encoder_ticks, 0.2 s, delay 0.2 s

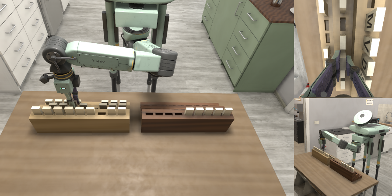R joints -23 111 74 105 65 99 3, 596 -255 114, 0 0 -100, 100 0 0, 11. Torso joints 571. Base. Camera 1135 -19 742, -67 8 -74, 4 100 7
1791,3314,2890,3239,2789,3174,2079,11,571,0,0,2048

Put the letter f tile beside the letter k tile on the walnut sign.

1759,3358,2822,3187,2735,3244,2119,0,571,0,0,2048
